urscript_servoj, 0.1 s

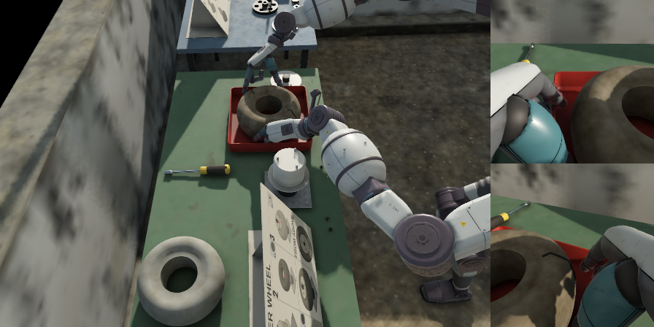R joints 102 58 -94 65 137 -39 -22, 849 -425 66, -10 52 -85, 98 19 0, 87, tips 18 -15 151, 18 131 152, 9 55 87. L joints 91 18 -83 91 24 -60 108, 803 -185 62, 12 -52 -85, -97 -24 1, 83, tips 21 12 152, 21 -128 153, 9 -54 92. Torso joints 422. Base. Camera 840 686 1043, 5 -60 -80, -100 -3 -4
servoj([1.7739, 1.0115, -1.6448, 1.1337, 2.3881, -0.6837, -0.3906]) # right
rq_move(68) # right
set_thumb([0.018, -0.015, 0.151]) # right
set_index([0.018, 0.131, 0.152]) # right
set_middle([0.009, 0.055, 0.087]) # right
servoj([1.5861, 0.3207, -1.4552, 1.5895, 0.4144, -1.0516, 1.8863]) # left
rq_move(77) # left
set_thumb([0.021, 0.012, 0.152]) # left
set_index([0.021, -0.128, 0.153]) # left
set_middle([0.009, -0.054, 0.092]) # left
set_torso([0.422])
set_base([0.000, 0.000, 0.0000])

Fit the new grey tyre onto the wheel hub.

servoj([1.8155, 1.0304, -1.6581, 1.1613, 2.3672, -0.6984, -0.3524]) # right
rq_move(69) # right
set_thumb([0.021, -0.014, 0.152]) # right
set_index([0.020, 0.130, 0.152]) # right
set_middle([0.009, 0.055, 0.092]) # right
servoj([1.6203, 0.3301, -1.4524, 1.6195, 0.4502, -1.0796, 1.8842]) # left
rq_move(75) # left
set_thumb([0.021, 0.014, 0.152]) # left
set_index([0.021, -0.129, 0.153]) # left
set_base([0.000, 0.000, 0.0002])
